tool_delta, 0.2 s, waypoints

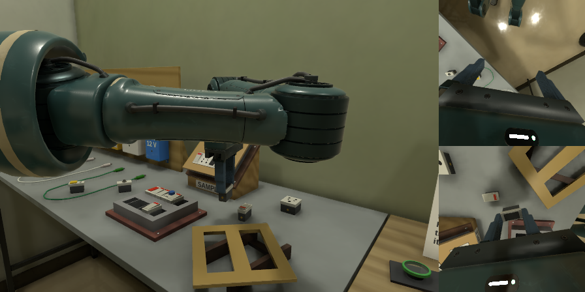R 14 233 629, 1 100 1, -41 1 -91, 41. L -587 88 616, 0 100 0, -100 0 -1, 110. Base. Camera 1116, 0 22 97, 100 0 0

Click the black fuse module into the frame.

R450517500499499509490 L500500500 B500500500
